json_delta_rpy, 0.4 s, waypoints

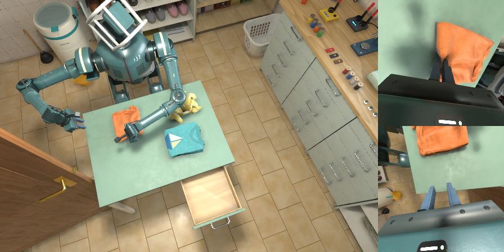R 344 -312 973, -12 33 -93, 99 15 -8, 28. L 412 -86 841, -33 -17 -93, -94 -7 34, 7. Base. Camera 1015 108 2184, -39 10 -92, 26 97 0

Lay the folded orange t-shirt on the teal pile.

{"right": {"position": {"x": 0.0, "y": 0.1, "z": 0.0}}, "left": {"position": {"x": -36.5, "y": -2.5, "z": 152.7}, "rotation": {"roll": 7.0, "pitch": -10.6, "yaw": 0.4}, "grip": 0.05}, "base": {"forward": 0.1, "left": 0.1, "turn_left": 0.0}}
